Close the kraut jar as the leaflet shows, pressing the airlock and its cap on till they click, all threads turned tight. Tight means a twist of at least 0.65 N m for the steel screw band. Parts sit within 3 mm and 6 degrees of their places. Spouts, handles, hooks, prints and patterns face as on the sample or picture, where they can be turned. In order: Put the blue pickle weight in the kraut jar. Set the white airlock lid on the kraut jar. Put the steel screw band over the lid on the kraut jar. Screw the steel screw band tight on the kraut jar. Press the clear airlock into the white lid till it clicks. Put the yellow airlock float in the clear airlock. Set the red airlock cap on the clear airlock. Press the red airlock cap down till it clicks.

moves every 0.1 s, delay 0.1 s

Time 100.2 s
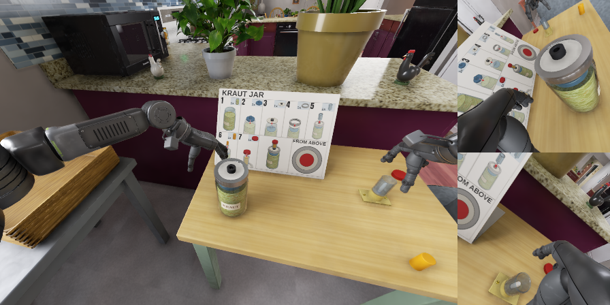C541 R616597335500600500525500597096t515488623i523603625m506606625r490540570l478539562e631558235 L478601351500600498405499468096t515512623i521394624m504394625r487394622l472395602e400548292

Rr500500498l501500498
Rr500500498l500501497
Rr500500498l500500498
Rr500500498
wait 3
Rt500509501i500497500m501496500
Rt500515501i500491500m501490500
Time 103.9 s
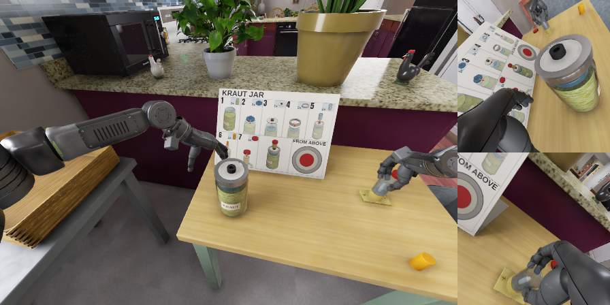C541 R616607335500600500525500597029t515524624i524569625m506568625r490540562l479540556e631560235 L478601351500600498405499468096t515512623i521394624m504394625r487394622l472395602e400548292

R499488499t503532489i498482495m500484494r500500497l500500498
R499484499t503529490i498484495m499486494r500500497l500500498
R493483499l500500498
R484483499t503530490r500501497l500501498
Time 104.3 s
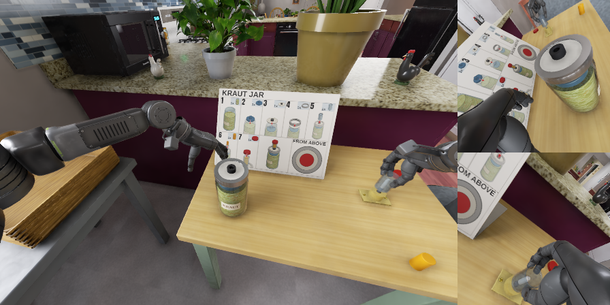C541 R615601335500600500525500597030t516523624i524568625m507568625r490540559l479540554e631559235 L478601351499600498405499468096t515512623i521394624m504394625r487394622l472395602e400548292

R472484498e498492507
R462484497
R455484496t503531489r500501499l500501498
R451484496
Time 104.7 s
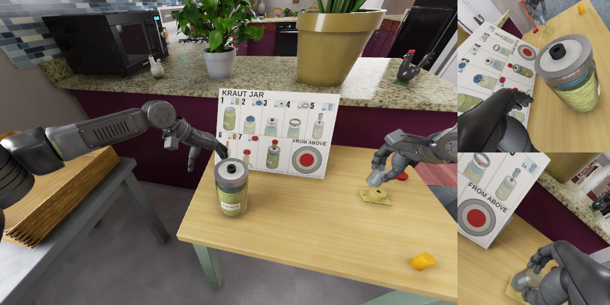C541 R601594334500600500525500597030t516523624i525568625m507568625r490541557l478541552e630556239 L478601351499600498405499468096t515512623i521394624m504394625r487394622l472395602e400548292

R449484496t503535487i497482495m499484494r499501499
R448485496t504539484i497479493m499482492r499501499
R449485496t504541482i496478492m499481491
R449484497
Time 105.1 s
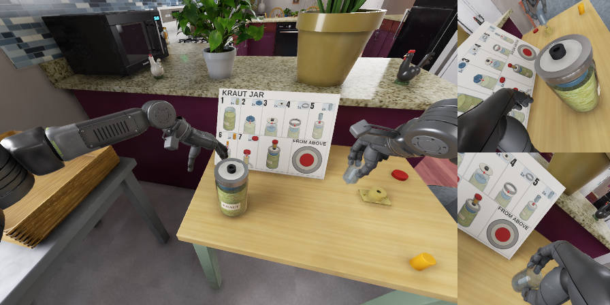C541 R579587332500600500525500597030t516524624i524568625m507568625r490542556l478542551e625554250 L478601351499600498405499468096t515512623i521394624m504394625r487394622l472395602e400548292

R450484497
R450482498m498481492
R450482498t504540483i498478493
R450480499t503532488i499482494m499485494r500501499e471484531
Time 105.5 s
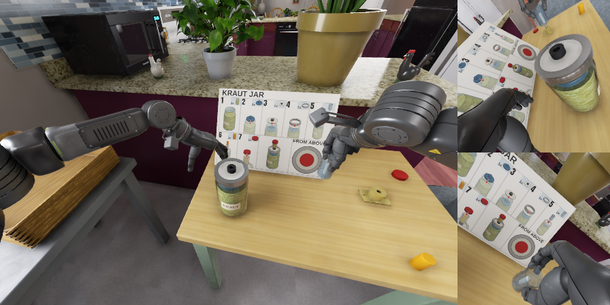C541 R557579331500600500525500597029t516524624i523569625m505567625r490543556l478542551e615550263 L478601351499600498405499468096t515512623i521394624m504394625r487394622l472395602e400548292

R452479501e467480530
R453477502t503534487i498481494m501484494
R453478502t502530490i497484495m500487495
R453478502
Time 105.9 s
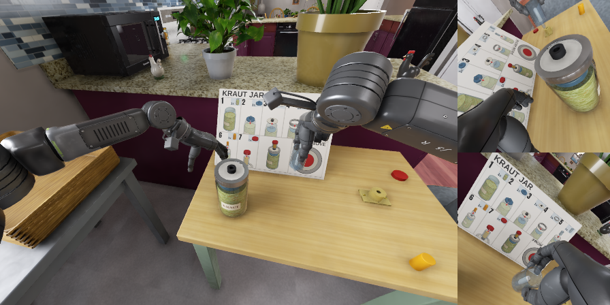C541 R537570332500600500525500597030t516524624i524569625m506568625r490543555l478542551e600542275 L478601351500600498405499468096t515512623i521394624m504394625r487394622l472395602e400548292

R452480500
R450483498e459473515
R450487495e459474512
R453491494t502531489i499483495e462474507
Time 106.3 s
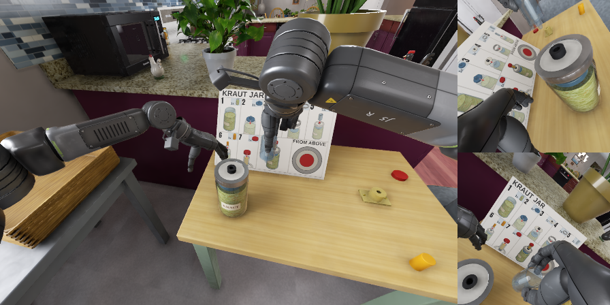C541 R516562332500600500525500597030t516524624i523569625m505568625r490543555l478542551e583533282 L479601351500600498405499468096t515512623i521394624m504394625r487394622l472395602e400548292

R458496494t502530490e465479505
R464497494t502531489m501486494e470476500
R473502495t502530490m501486495e477484500
R482504496t502533488i497482494m500485494
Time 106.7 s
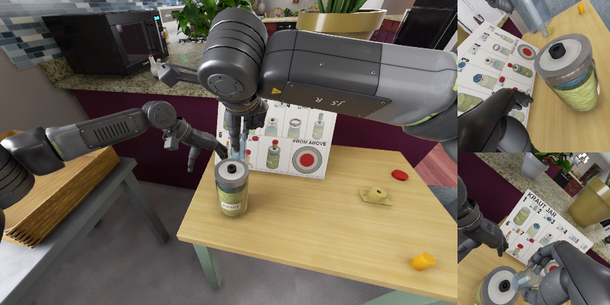C541 R501561330500600500525500597030t516524624i525568625m507568625r490543555l478542551e570524283 L479601351500600498405499468096t515512623i521394624m504394625r487394622l472395602e400548292

R490507497t502530490i497484495m499486495
R497503499
hold
hold
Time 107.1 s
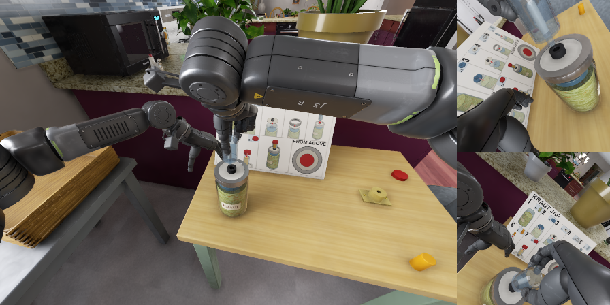C541 R498562329500600500525500597030t515524624i524569625m506568625r490543555l478542551e568524284 L478601351500600498405499468096t515512623i521394624m504394625r487394622l472395602e400548292

hold
hold
hold
R501500499
hold
R501500499
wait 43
R502503498
R503506498
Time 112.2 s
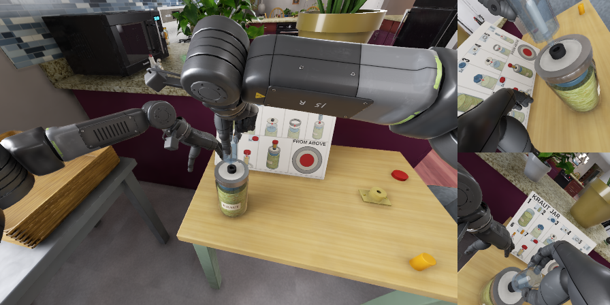C541 R498562329500600500525500597030t515524624i524569625m506568625r490543555l478542551e568524284 L478601351500600498405499468096t515512623i521394624m504394625r487394622l472395602e400548292

R502508498
R501509499
R500512499
R500514499
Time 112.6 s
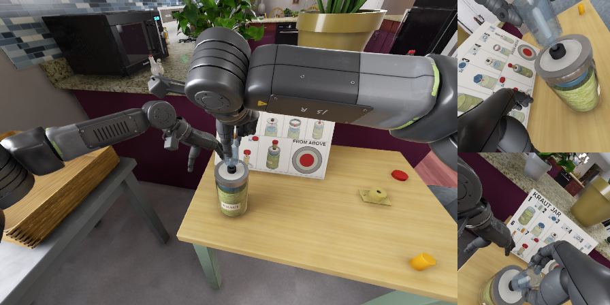C541 R499566329500600500525500597030t515524624i524569625m506568625r490543555l478542551e569526284 L478601351500600498405499468096t515512623i521394624m504394625r487394622l472395602e400548292

R500510499
hold
hold
hold
R501500499
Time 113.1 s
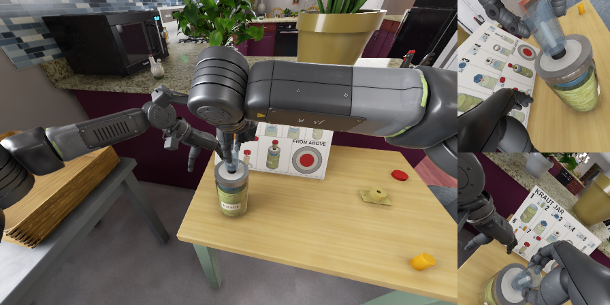C541 R498569329500600500525500597030t515524624i524569625m506568625r490543555l478542551e569527285 L478601351500600498405499468096t515512623i521394624m504394625r487394622l472395602e400548292

hold
R501503499
R500510499
R500516499
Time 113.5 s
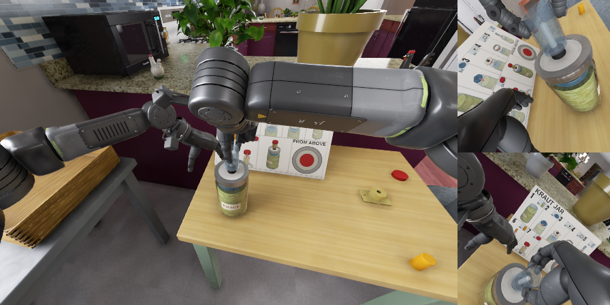C541 R499570329500600501525500597030t515524624i524568625m506568625r490543555l478542551e569528285 L478601351500600498405499468096t515512623i521394624m504394625r487394622l472395602e400548292

R501519499t501532489i498483495
R501521499t504536486i498481494m500483493
R501521499t504539484i498480493m500482492 L500502500
Rt505541483i497479493m499481492
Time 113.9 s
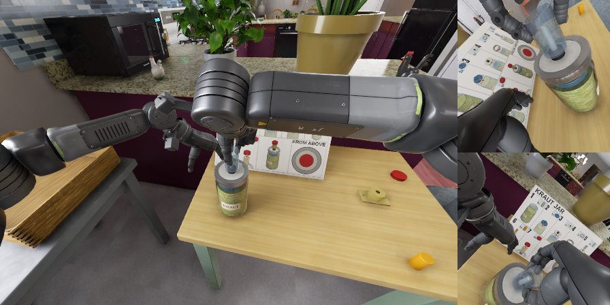C541 R499571330499600502526498597029t515523624i524567625m507567624r490543555l478542551e570529286 L479601352500600498405499468096t515512623i521394624m504394625r487394622l472395602e400549293

R500520499
Rm499482493
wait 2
R501518499
R501512499
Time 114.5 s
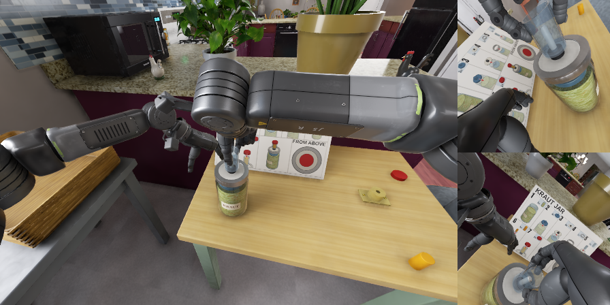C541 R498571330499600502525498597029t514523624i523567625m506566624r490543555l478542551e570529286 L478601351500600498405499468096t515512623i521394624m504394625r487394622l472395602e400549293

R500505499
R500501499
R500499498
R500498498
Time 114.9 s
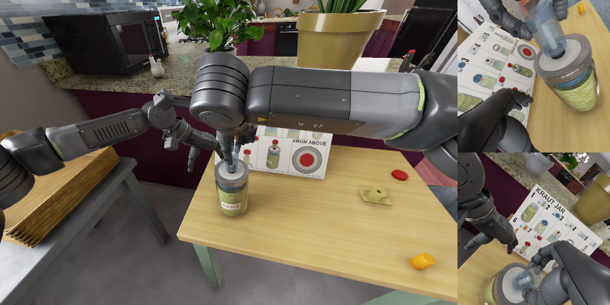C541 R499570329500600500525500597029t514523624i523567625m506566624r490543555l478542551e569528285 L478601351500600498405499468096t515512623i521394624m504394625r487394622l472395602e400548292

Rt505539485i498481494m499483493
Rt504532489i499484495m500486494
Rt504535486i498481494m500483493
Rt505539484i498479493m500481492
Rt504541483
hold
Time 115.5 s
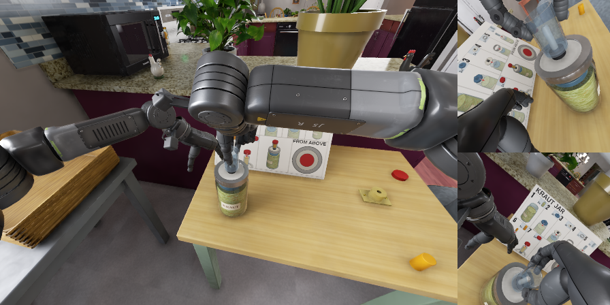C541 R499570329500600500525500597029t515523624i524568625m506567625r490543555l478542551e569527285 L478601351500600498405499468096t515512623i521394624m504394625r487394622l472395602e400548292

Ri497479493m499481491
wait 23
Ri497478492m500480491
hold
hold
hold
hold
hold
hold
hold
hold
hold
hold
hold
hold
hold
hold
hold
Rt505541483i496478492
hold
hold
hold
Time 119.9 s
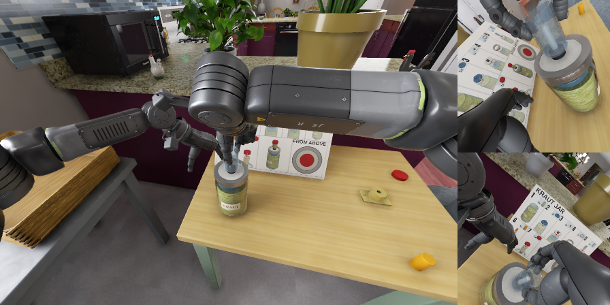C541 R499570329500600500525500597029t515523624i524568625m507567625r490543555l478542551e569527285 L478601351500600498405499468096t515512623i521394624m504394625r487394622l472395602e400548292

R501499499
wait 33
Rt506541483m499480490
hold
hold
hold
hold
hold
hold
hold
hold
hold
hold
hold
hold
hold
hold
hold
hold
hold
hold
hold
hold
hold
Rt504536487i497481494m498483492
Rt502516496i499492498m499492497
Rt500499500i500501500m500501500
Rt500499500i500501500
Rt500499500i500502500m501502500
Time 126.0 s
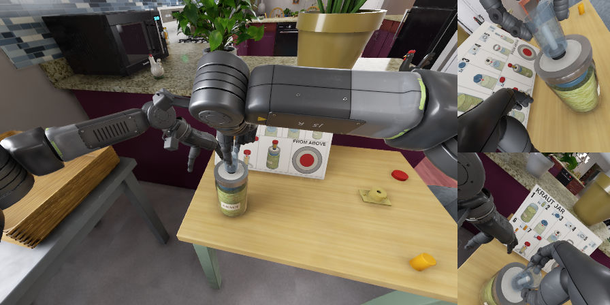C541 R499570329500600500525500597033t516521625i524569625m508568625r490543555l478542551e569527285 L478601351500600498405499468096t515512623i521394624m504394625r487394622l472395602e400548292

Rt500499500i500502500m500502500
Rt500496500i500504500m500504500r500500501
Ri500505500m499506500r500499502l500499501
Rt500498500i499503500m499504500r500498506l501498505
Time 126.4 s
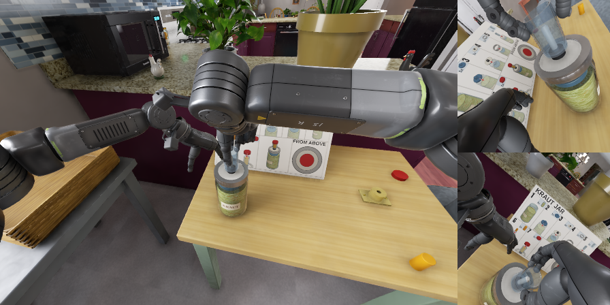C541 R499570329500600500525500597041t516518625i524573625m508572625r490543556l478542551e569527285 L478601351500600498405499468096t515512623i521394624m504394625r487394622l472395602e400548292

Rt499501500r500499504l500498504
Rr500498507l501498506
R500492499m499500500
R501481499t500499500i500501500m499501500r500499505l501500504
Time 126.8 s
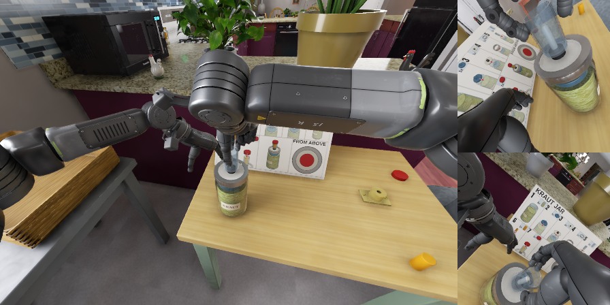C541 R499570329500600500525500597042t515518625i523575625m507574625r490541563l478539556e569527285 L478601351500600498405499468096t515512623i521394624m504394625r487394622l472395602e400548292

R510482496t500499500r500500502l500500502
R522493493
R535503491
R543508489500499500500
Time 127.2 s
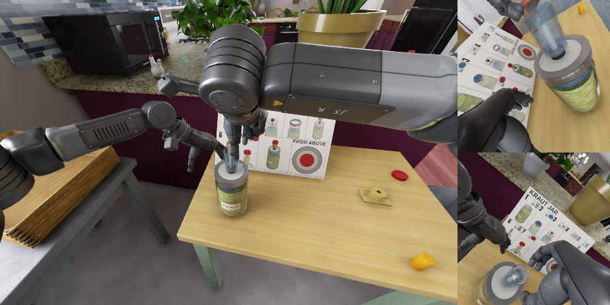C541 R504564327500600500525500597043t515518625i523575625m506575625r490540566l478539559e573525283 L478601351500600498405499468096t515512623i521394624m504394625r487394622l472395602e400548292

R548513487
R550515486500498500500
R550517486
R550517485499499500500
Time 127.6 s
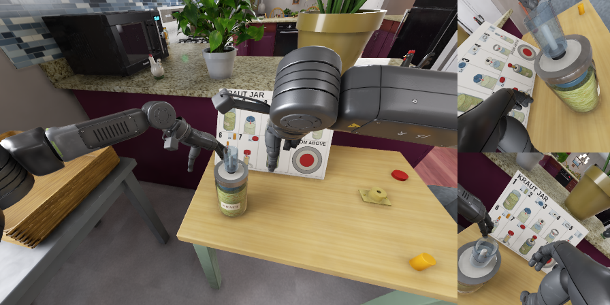C541 R527570322500600501523499597043t515517625i523575625m506575625r490540566l478539559e598531274 L478601351500600498405499468096t515512623i521394624m504394625r487394622l472395602e400548292

R549517484499498500500
R550518482
R549518482500498499500
R548518481
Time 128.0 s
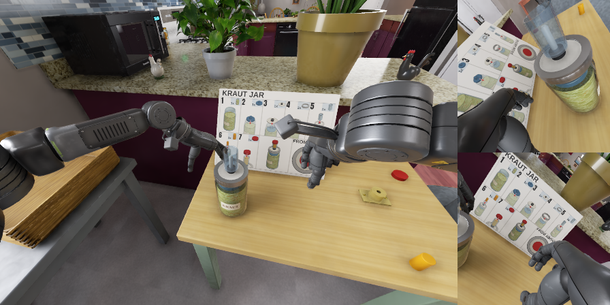C541 R549578315500600500521500598043t515517625i523575625m506575625r490540566l478539559e616538259 L478601351500600498405499468096t515512623i521394624m504394625r487394622l472395602e400548292

R547517480500499500500
R548518480500498500500
R548519480e528515444
R547519479500499500500
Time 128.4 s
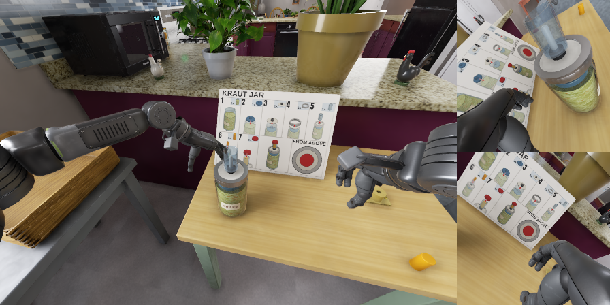C541 R569586307500600500518500598043t515517625i523575625m506575625r490540566l478539559e630546238 L478601351500600498405499468096t515512623i521394624m504394625r487394622l472395602e400549292

R547518479500498500500
R547519478
R546520478500499500500
R545520478500499500500
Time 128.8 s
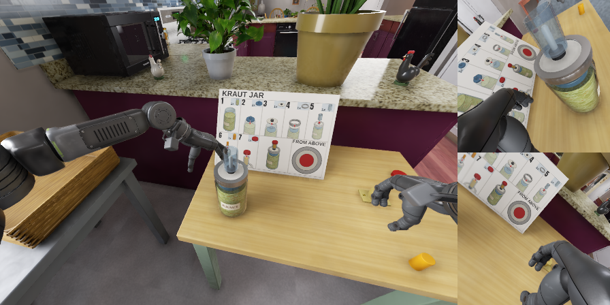C541 R589593298500600500516500599043t515517625i523575625m506575625r490540566l478539559e636553213 L478601351500600498405499468096t515512623i521394624m504394625r487394622l472395602e400549292

R544520477500498499500
R541520477
R534520479500499500500
R527519482500499500500e494507468
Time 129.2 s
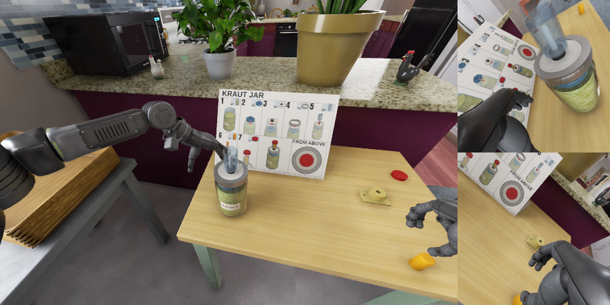C541 R606602289500600500514500599043t515517625i523575625m506575625r490540566l478539559e634555192 L478601351500600498405499468096t515512623i521394624m504394625r487394622l472395602e400549293

R518518487e495506478
R510516492e497502487
R504511495
hold
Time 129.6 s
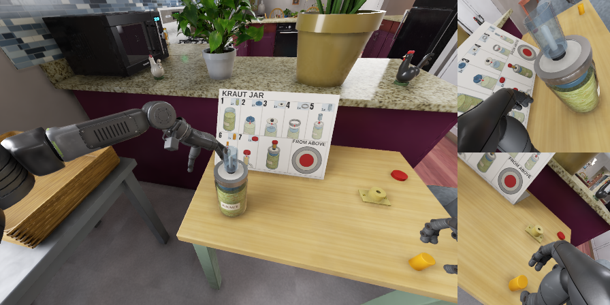C541 R612608285500600500513500599043t515517625i523575625m506575625r490540566l478539559e632557186 L478601351500600498405499468096t515512623i521394624m504394625r487394622l472395602e400549293

hold
R500500500
hold
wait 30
R499508501
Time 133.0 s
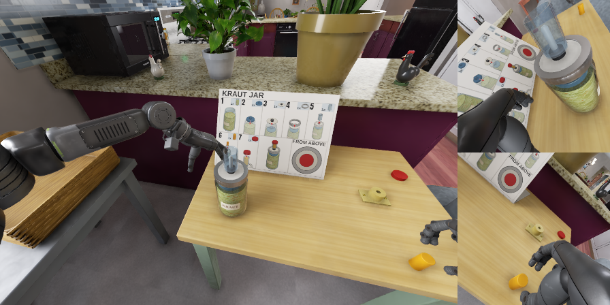C541 R612608285500600500513500599043t515517625i523575625m506575625r490540566l478539559e632557186 L478601351500600498405499468096t515512623i521394624m504394625r487394622l472395602e400549293

R499515503
R499518503
R500515501500499500500
R500511499
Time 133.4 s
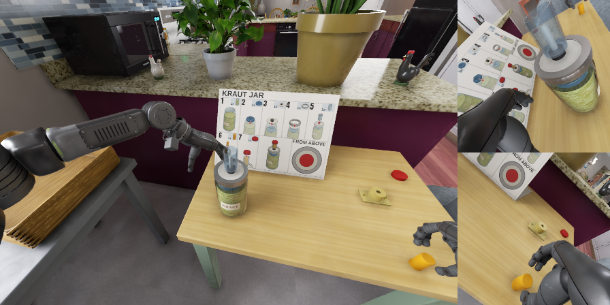C541 R612614287500600500513500599043t515517625i523575625m506575625r490540566l478539559e633556188 L478601351500600498405499468096t515512623i521394624m504394625r487394622l472395602e400549292

R499507499500500500500
hold
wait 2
Rt500506500i500495500m500496500
hold
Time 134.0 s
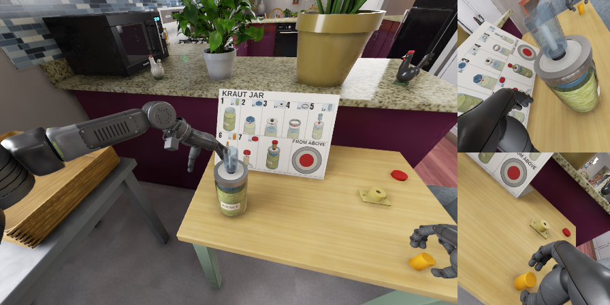C541 R612616286500600500513500599043t515517625i523575625m506575625r490540566l478539559e633556188 L478601351500600498405499468096t515512623i521394624m504394625r487394622l472395602e400549293

Ri500495500m500496500
Rt500505500i500495500m500496500
Rt500505500i500495500m500496500
Ri500495500m500496500
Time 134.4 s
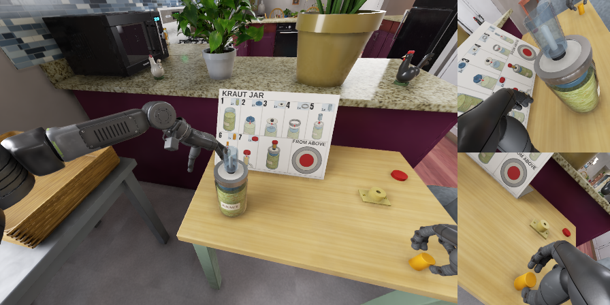C541 R612616286500600500513500599030t515524625i523569625m506570625r490540566l478539559e633556188 L478601351500600498405499468096t515512623i521394624m504394625r487394622l472395602e400549293

Rt500505500i500495500m500496500
Rt500505500i500495500m500496500
Rt500505500i500495500m500496500
Rt500500499i500500499m500496501
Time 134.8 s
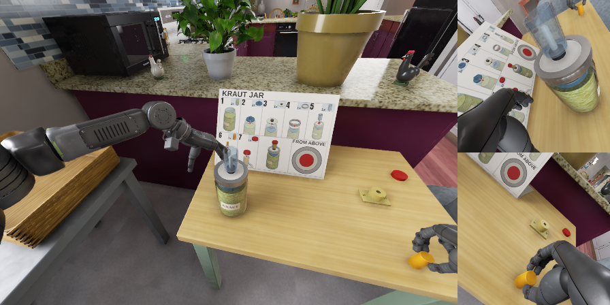C541 R612616287500600500513500599021t515529625i524564626m506565625r490540566l478539559e633556188 L478601351500600498405499468096t515512623i521394624m504394625r487394622l472395602e400549293

Rm500496500
Ri500501499m500495500
Rt501507499i500497500m500499499
Rt501510499i499495500m500499499r500500498l501501498
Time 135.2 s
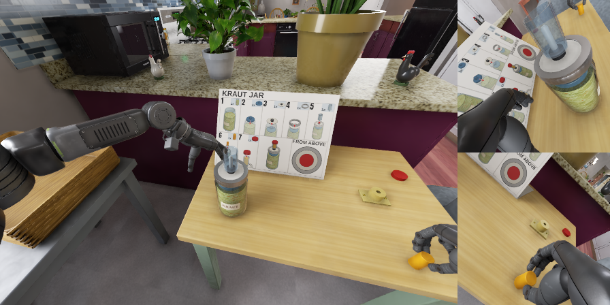C541 R612616286500600500513500599021t515527624i524564625m506561626r490540566l478539559e633556188 L478601351500600498405499468096t515512623i521394624m504394625r487394622l472395602e400549293

R500499499t500508499i500496500m500500499r500500497
R500496499l501500497
R495491501m500497499r500500497l500500498
R488486505i499496499l500500498
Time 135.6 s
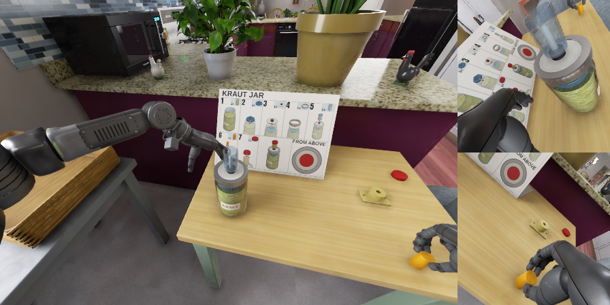C541 R612615286500600500513500599019t514530625i524564626m506563625r490540563l479539557e633556188 L478601351499600498405499468096t515512623i521394624m504394625r487394622l472395602e400549293

R478483511r500501498l500501498
R469482516t501506499r500501498
R461481519
R458480521
